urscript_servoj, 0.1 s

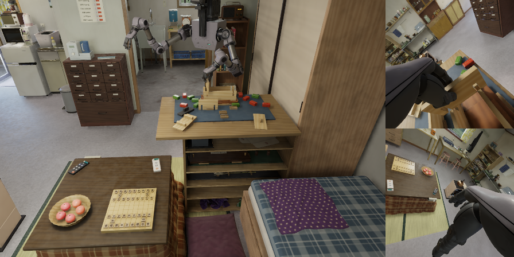R joints 58 26 95 27 -115 2, 593 -425 391, 0 0 -100, 100 0 0, 96, tips 15 -12 123, 26 105 124, 5 106 125, -16 106 122, -40 102 103. L joints 21 34 117 66 -99 -26, 491 301 193, 2 -2 -100, -56 83 -3, 6, tips 15 -37 124, 22 -59 125, 5 -59 125, -12 -41 58, -27 -37 55. Torso joints 782. Base. Camera 2129 1309 914, -69 -49 -52, -57 82 -1
servoj([1.0049, 0.4585, 1.6558, 0.4744, -2.0058, 0.0414]) # right
rq_move(0) # right
set_thumb([0.015, -0.012, 0.123]) # right
set_index([0.026, 0.105, 0.124]) # right
set_middle([0.005, 0.106, 0.125]) # right
set_ring([-0.016, 0.106, 0.122]) # right
set_little([-0.040, 0.102, 0.103]) # right
servoj([0.3727, 0.5870, 2.0444, 1.1511, -1.7298, -0.4497]) # left
rq_move(238) # left
set_thumb([0.015, -0.037, 0.124]) # left
set_index([0.022, -0.059, 0.125]) # left
set_middle([0.005, -0.059, 0.125]) # left
set_ring([-0.012, -0.041, 0.058]) # left
set_little([-0.027, -0.037, 0.055]) # left
set_torso([0.782])
set_base([0.000, 0.000, 0.0000])

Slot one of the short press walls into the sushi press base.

servoj([0.3635, 0.5860, 2.0420, 1.1486, -1.7186, -0.4636]) # left
rq_move(255) # left
set_thumb([0.019, -0.058, 0.115]) # left
set_index([0.021, -0.047, 0.120]) # left
set_middle([0.005, -0.049, 0.120]) # left
set_ring([-0.011, -0.041, 0.058]) # left
